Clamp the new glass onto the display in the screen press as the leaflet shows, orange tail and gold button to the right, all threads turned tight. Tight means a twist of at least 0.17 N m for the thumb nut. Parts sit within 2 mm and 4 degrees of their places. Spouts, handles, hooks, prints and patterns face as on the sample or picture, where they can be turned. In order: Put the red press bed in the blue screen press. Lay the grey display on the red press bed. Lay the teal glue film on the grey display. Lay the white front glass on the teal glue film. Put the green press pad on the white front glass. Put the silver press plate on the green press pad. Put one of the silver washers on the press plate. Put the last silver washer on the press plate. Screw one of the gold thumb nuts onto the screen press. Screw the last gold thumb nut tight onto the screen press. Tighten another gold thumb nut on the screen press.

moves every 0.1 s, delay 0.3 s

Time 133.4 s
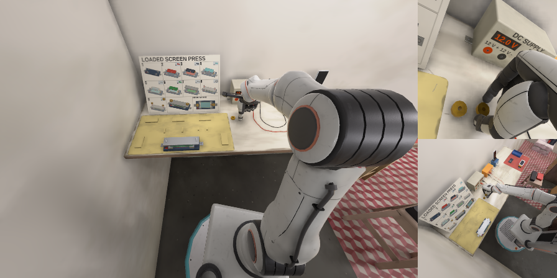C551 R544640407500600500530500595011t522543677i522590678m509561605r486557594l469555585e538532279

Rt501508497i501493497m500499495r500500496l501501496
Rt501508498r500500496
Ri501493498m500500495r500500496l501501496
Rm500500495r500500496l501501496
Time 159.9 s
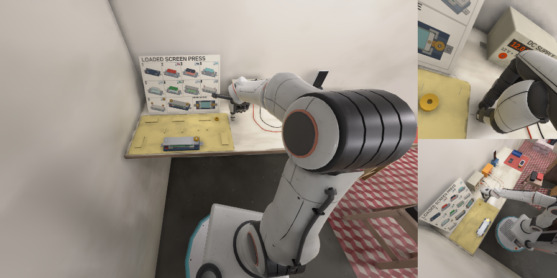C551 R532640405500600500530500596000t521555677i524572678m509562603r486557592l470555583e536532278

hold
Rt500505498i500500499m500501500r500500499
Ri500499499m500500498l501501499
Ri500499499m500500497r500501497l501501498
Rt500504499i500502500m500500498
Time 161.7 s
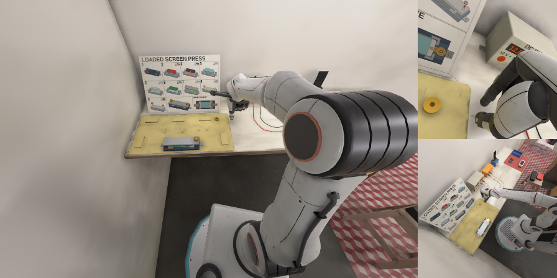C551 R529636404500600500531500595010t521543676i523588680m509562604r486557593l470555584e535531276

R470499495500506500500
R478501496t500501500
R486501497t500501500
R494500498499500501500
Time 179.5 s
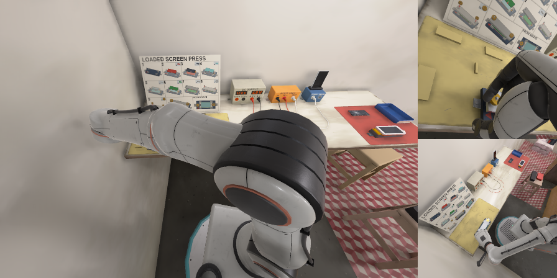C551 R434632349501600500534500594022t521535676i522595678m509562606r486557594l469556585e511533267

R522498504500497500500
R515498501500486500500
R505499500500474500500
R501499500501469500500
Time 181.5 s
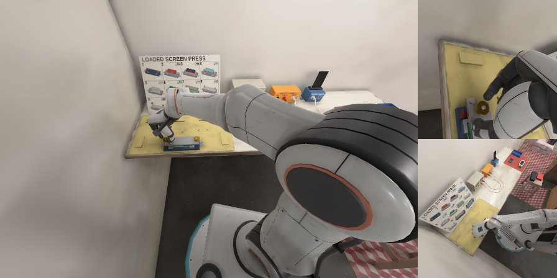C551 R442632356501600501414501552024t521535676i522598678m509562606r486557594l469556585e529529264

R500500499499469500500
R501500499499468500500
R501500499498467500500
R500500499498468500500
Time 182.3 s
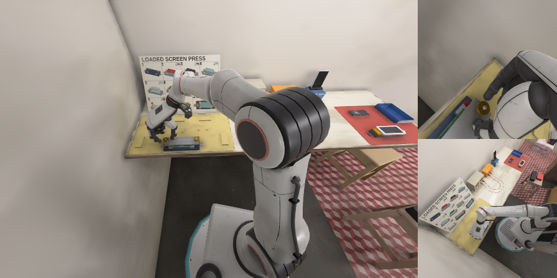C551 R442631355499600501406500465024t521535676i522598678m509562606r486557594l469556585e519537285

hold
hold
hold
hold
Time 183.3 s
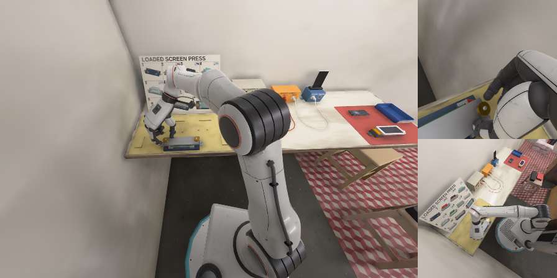C551 R442632355500600500421500438024t521535676i522598678m509562606r486557594l469556585e514542293

R498500500t500504501i500494500
Rt500504500i500493499
R500500499t500506500i500493500
Rt500506500i500494500
Ri500495500
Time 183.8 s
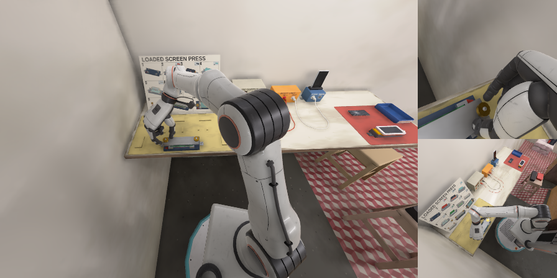C551 R441632355500600500421500438020t522536677i522594679m509562606r486557594l469556585e514542293

Rt500505500i500498500
Rt500506498i501493498m500500499r500500499l501500499
Rt501516495i503483494m500500496r500500496l501500497
R501500499500501501500t502525491i504474490m500499495l501501496
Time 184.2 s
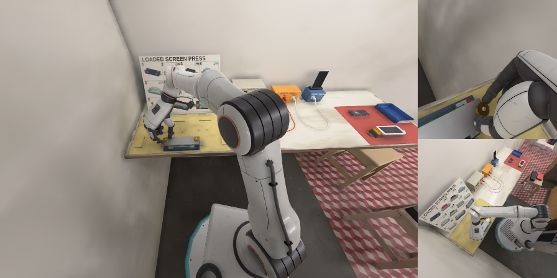C551 R441632355500600500421500438012t522541677i522588679m509562606r486557594l469556585e514543293

R501500499500505501500t502527491i504473490m500500495r500500496
R501499499500510500500m500500495r500500496l501501496
R501499499500516500500m500500495r500500496
R501499500501521501500t504526492m500500496r500501496l500501497
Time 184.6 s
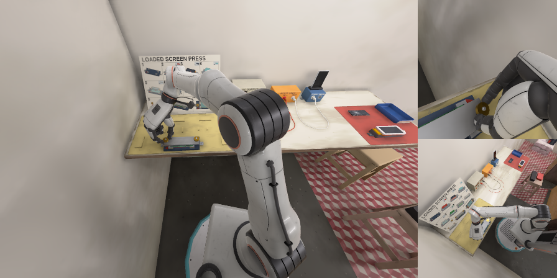C551 R441632355500600500420500440009t521543676i522586678m509561602r486557590l470556582e514542293

R501499500501526501500t506526492m500500496r500501496l500501497
R501499500501528501500m500500496r500501496l500501497
R501499500501523501500
R501499500501515501500m500500496r499501497l500501497
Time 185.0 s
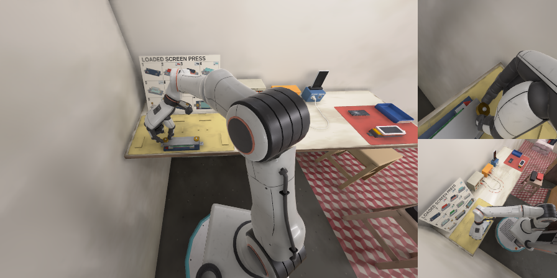C551 R441632355501600499409500459008t518544676i522585678m509562597r486557586l470557578e517539288

R501499500501511501500
R501499500501510501500t508526492m500501497r499502498l500501498
R501499500501510501500
R501499500501512501500
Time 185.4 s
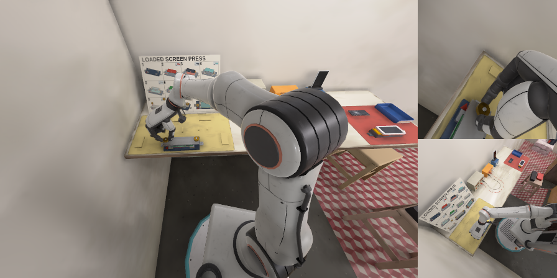C551 R441632355500600499400500493008t518544676i522585678m509562592r486558582l469559574e522534279

R501499500501520500500t508527491i504476491m500501499r500502499l500500499
R501498500500527500500
R501498500501528501500
R502498500501526501500
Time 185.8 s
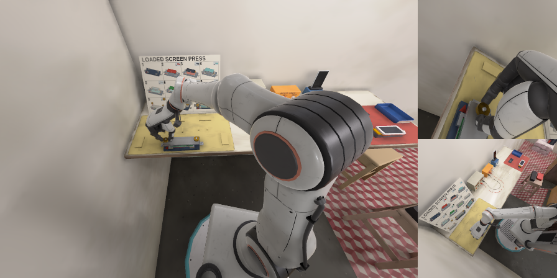C551 R441632355500600500401500512009t519544676i522585678m509563590r485560580l469560573e524532275

R501498500501521500500
R501498499501514500500
R501498499501509500500
R501498500501506500500t509526492
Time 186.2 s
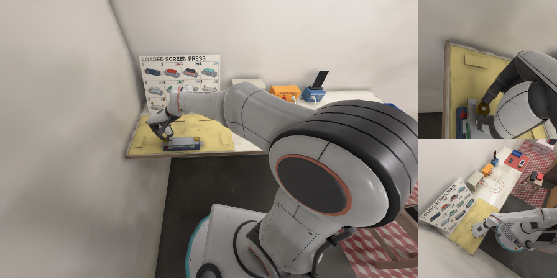C551 R441632356500600499413500550009t519544676i522585678m509564589r486561580l468560572e528530266

R501498500500506500500
R501498500500506500500
R501498499500506500500
R501498499501507500500
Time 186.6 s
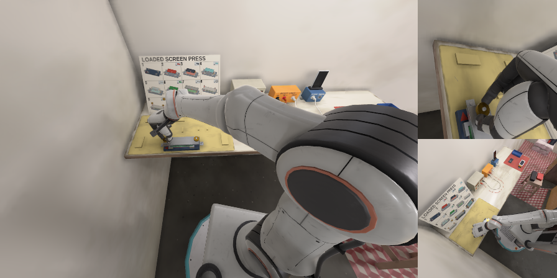C551 R441632356500600500421500561009t520544676i522585678m509564589r486561580l468560572e529529263

R501498499501507500500
R501498499500506500500
R501498499500507500500
R501498499500512500500
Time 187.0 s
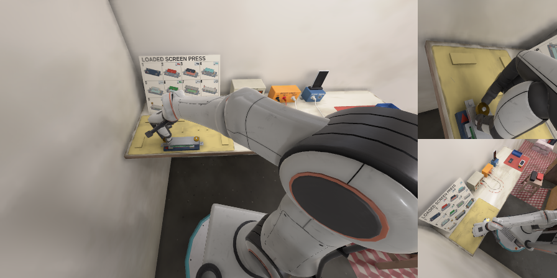C551 R441632356500600500427500569009t520544676i522585678m509564589r486561580l468560572e529529262

R501498499500517500500
R501498499500519500500t509527491
R501498499501520499500
R501498499501521499500
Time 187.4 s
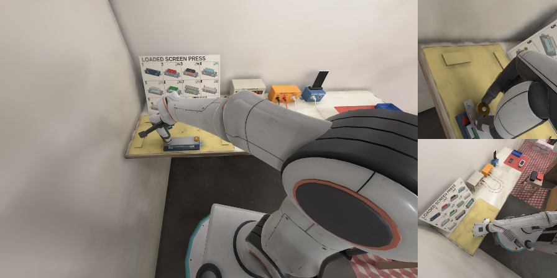C551 R441632356499600500436500576009t520544676i522585678m509564589r486561580l468560572e529529261

R501498499500523500500
R501498499500526500500
R501498499500528499500
R501498499500528499500
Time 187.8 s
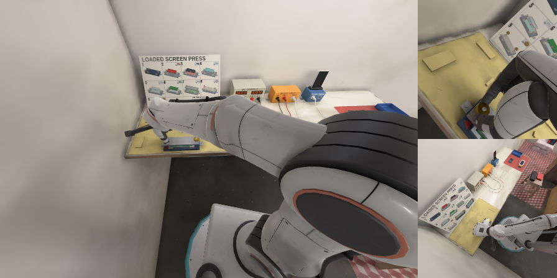C551 R442632356499600500465500594009t520544676i522585678m509564589r486561580l468560572e528529260

R501498498500527499500t510527491i504476491
R501498498500526499500
R501498498500525499500
R500498498499524499500
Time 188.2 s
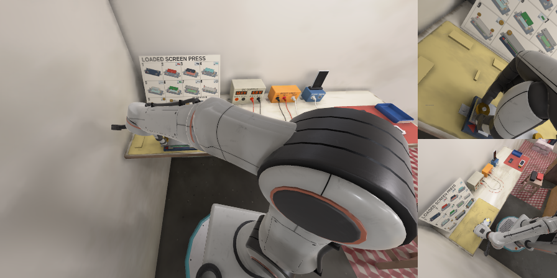C551 R442632356499600500505500600009t520544676i522585678m509564589r486561580l468560572e523530263

R500498499499523499500
R500498499499522499500
R500499498499521500500
R500499498499520500500
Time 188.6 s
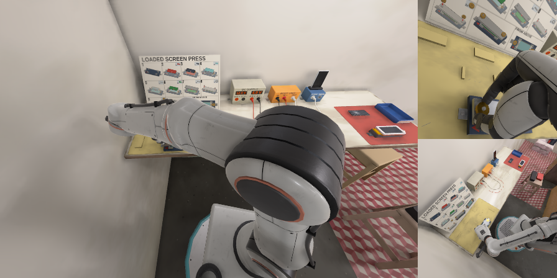C551 R442632355499600501541500591009t523544676i522585678m509564589r486561580l468560572e515532267

R500499498499520500500
R501499498499521500500
R501499498499521500500
R501499498499521500500
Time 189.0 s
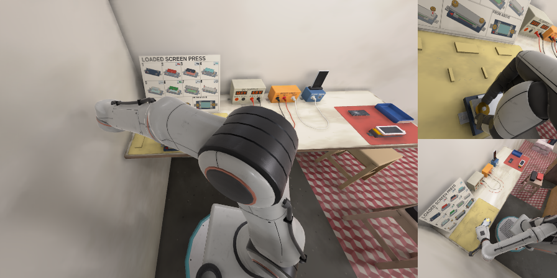C551 R442632355499600501564500577009t521544676i522585678m509564589r486561580l468560572e507536271

R500499498499521500500
R500499498499521500500
R500499499499521500500
R500499499498521500500
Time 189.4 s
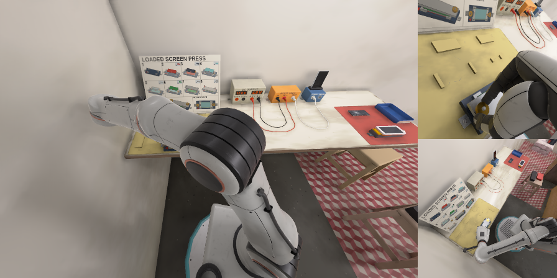C551 R442632355499600501587500550009t523544676i522585678m509564589r486561580l468560572e500541276

R500499499498521500500
R501499499499521500500
R501499498499519501500
R501499498499512501500
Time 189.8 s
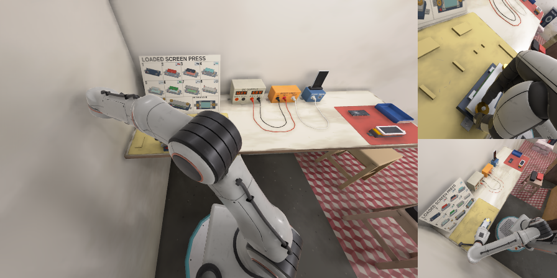C551 R442632355500600501598500520009t523544676i522585678m509564589r486561580l468560572e494547282

R501499498499505500500
hold
hold
R501499498500509501500
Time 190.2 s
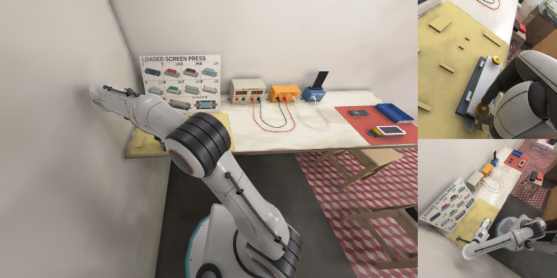C551 R442632355500600501600500499008t520545676i522585678m509564589r486561580l468560572e490552287

R500499498500515501500t511530490i505473489
R500499498499511500500t512530489i505472489
Rt513530489i504471488
hold
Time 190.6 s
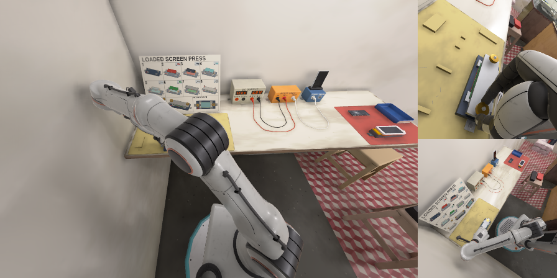C551 R442632355500600501599500490008t519545676i523585678m509564589r486561580l468560572e489553288

hold
R500499497500501501500t515531489i505472489
hold
R501499499500500500500
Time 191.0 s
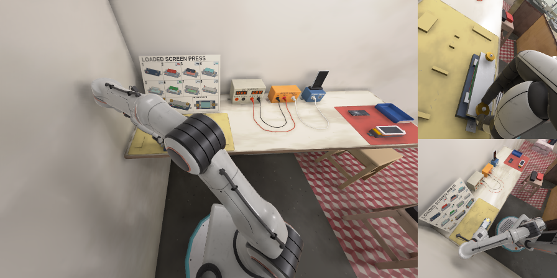C551 R442632355501600500599499484008t518545676i522585678m509564589r486561580l468560572e488555290

hold
hold
Rt516531489
Rt513524492i503479492
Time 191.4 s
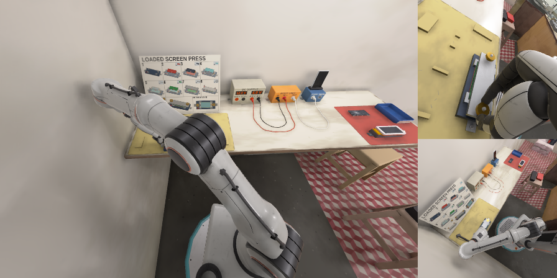C551 R442632355500600501599500485008t518545676i523585678m509564589r486561580l468560572e488555290

Rt505508498i501493498
Rt500499500i500501500
Rt500499500
Rt500498500i499502500
Rt501498500i499502500
Rt502495500i499506500m500499502r500499502l500499502
Rt503490500i499513499m500500503r500500505
Rt502490501i499515500m500498510r500499506l501497507
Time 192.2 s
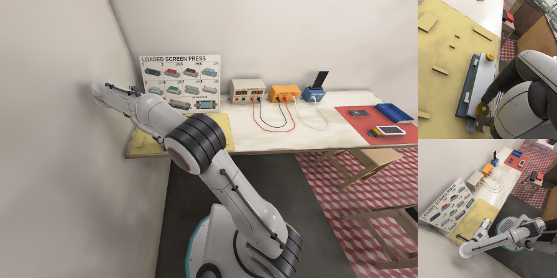C551 R442632355500600501599500484012t517542676i523588678m509564589r486561580l468560572e488555290

Rt502493500i499509500m500499508r500499504l502496506
Rt501497500m499500509r500496506l501498507
Rm499500508r500498506l501499506
Rm500499505r500498506l500501504
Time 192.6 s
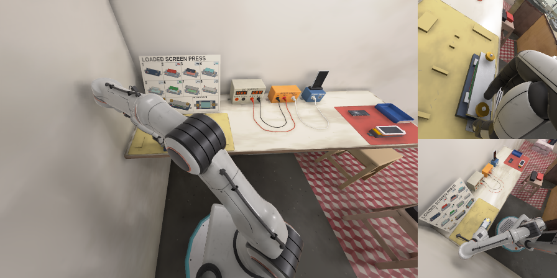C551 R442632355500600501599500484028t520532676i522602678m509562596r486560585l469557577e488555290

Rm500500503r500500503l501500503
Rm500500502r500500502
R501499498
R501497498500501501500r500500501
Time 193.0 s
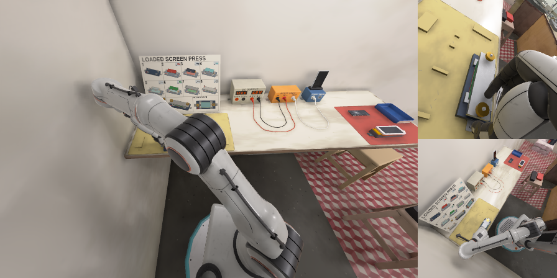C551 R442632355500600501599500484030t521530676i521603678m509561604r486557591l469555583e488555290

R501492498500500501500
R502487499500497500500
R502489499500492500500
R503493500500488500500
R504495499500485500500
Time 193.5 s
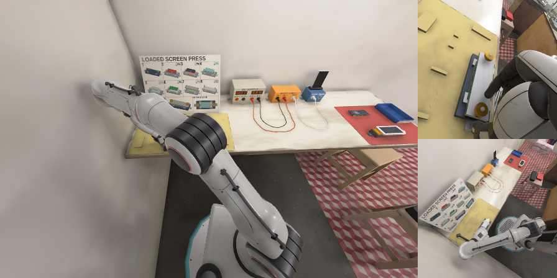C551 R442630355500600500599500484030t521530676i521603678m509561605r486557593l470555585e489555290

R504494499500482500500
R505495499500482500500
R506495500501483499500
R506496500501482500500
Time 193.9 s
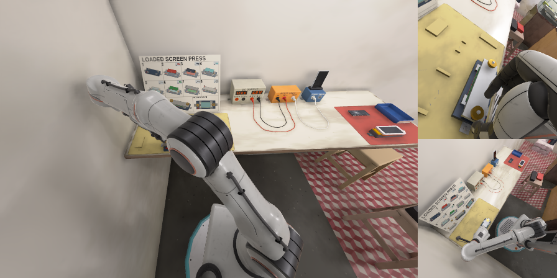C551 R443627355500600500600500497030t521530676i521603678m509561605r486557593l470555585e492550286

R505496499501482500500
R506496499501482500500
R506496499500483500500
R507497500500483500500
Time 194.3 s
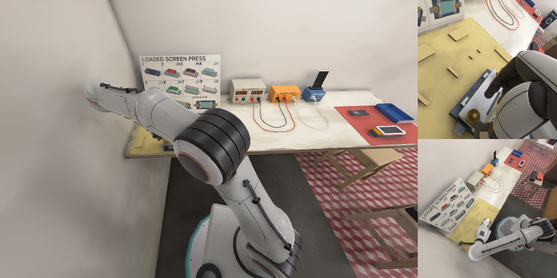C551 R445626355500600500596500529030t521530676i521603678m509561605r486557593l470555585e498544280

R507497500501482500500
R507497500501482500500
R507497500501483500500
R507498500500483500500
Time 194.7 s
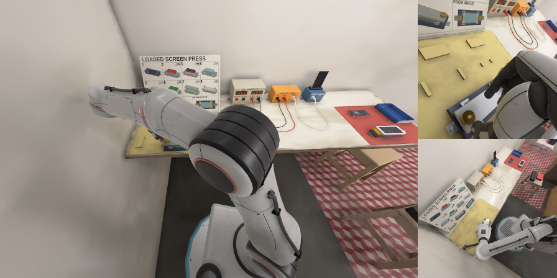C551 R447625355500600499584500554030t521530676i521603678m509561605r486557593l470555585e505538274

R507498500500482500500
R507498500501482500500
R507498499501483500500
R507498499501483500500
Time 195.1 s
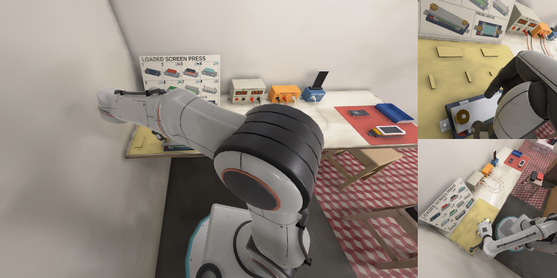C551 R450624355500600500566500575030t521530676i521603678m509561605r486557593l470555585e513533269

R507498500500482501500
R507498500500482501500
R507498500501483500500
R507498500501483500500
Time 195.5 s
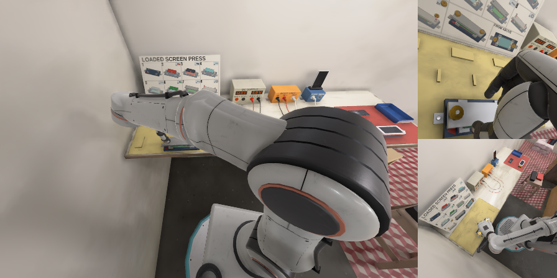C551 R452624355501600500547500589030t521530676i521603678m509561605r486557593l470555585e522530263

R507498501500482501500
R507499500500482501500
R508499500500483500500
R508499500500483500500
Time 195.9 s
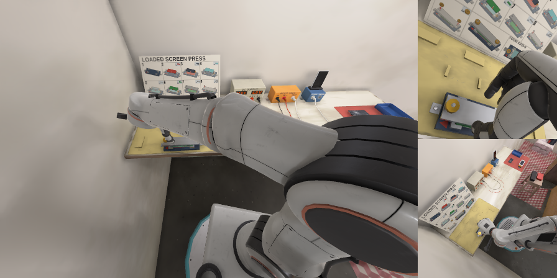C551 R455624355501600500517500599030t521530676i521603678m509561605r486557593l470555585e530528258

R507499500500482501500
R507500500500482501500
R508499500500482500500
R508499500500483500500
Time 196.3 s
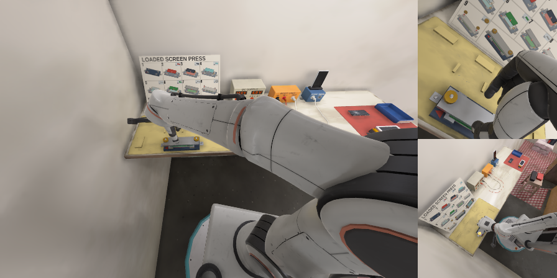C551 R458624356500600500493500600030t521530676i521603678m509561605r486557593l470555585e536528254

R507499500500483501500
R507499500500482501500
R507499500500482500500
R507499500500482500500
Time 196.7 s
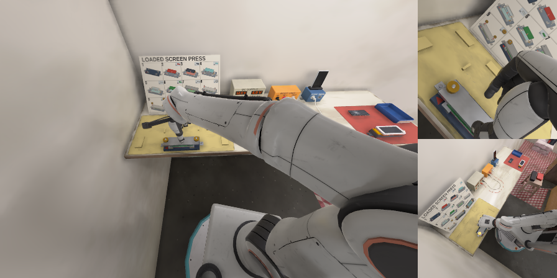C551 R461624356501600500463501593030t521530676i521603678m509561605r486557593l470555585e539527250

R507499501500482501500
R508499501500482501500
R508500500500482500500
R507500500499482500500
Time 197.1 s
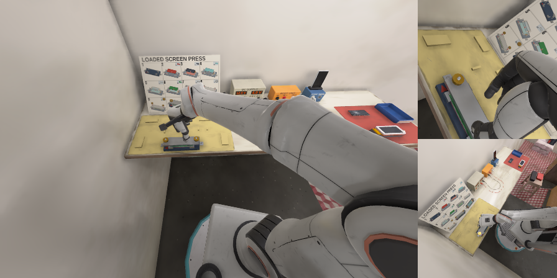C551 R463624356501600500439500579030t521530676i521603678m509561605r486557593l470555585e539527250

R507500500499482500500
R507499500500482500500
R507500499500482500500
R507500500499482500500
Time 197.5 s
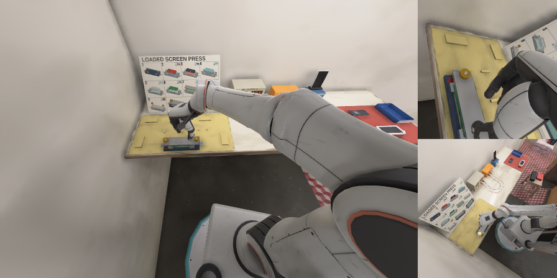C551 R466624356500600500420500559030t521530676i521603678m509561605r486557593l470555585e538528252

R507500500499482500500
R507500500499482500500
R508500500499482500500
R508500500499482500500
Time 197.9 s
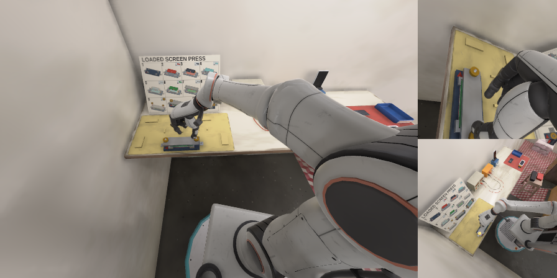C551 R468624356500600501406500535030t521530676i521603678m509561605r486557593l470555585e536528257

R507500500500482500500
R507501500500482499500
R507501500499482499500
R507500500499483499500
